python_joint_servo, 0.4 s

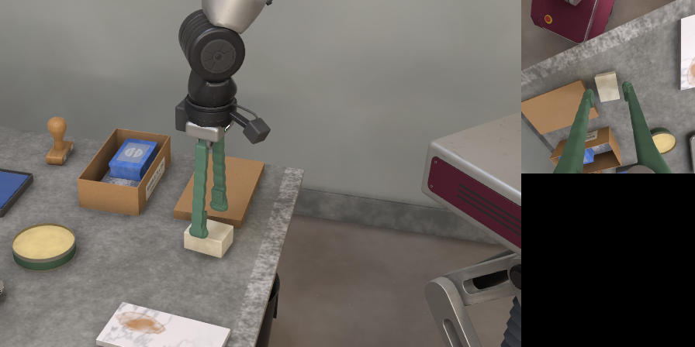R joints -42 52 12 106 -25 25 36, 359 390 57, 0 -1 -100, -58 81 -1, 57. Torso joints 231. Camera -425 867 689, 69 -50 -52, -56 -83 5
arm.servo_j([-0.735, 0.908, 0.201, 1.841, -0.431, 0.431, 0.636])
arm.gripper.move(0.057)
torso.move(0.231)

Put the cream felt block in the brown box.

arm.servo_j([-0.754, 0.971, 0.173, 1.820, -0.438, 0.383, 0.645])
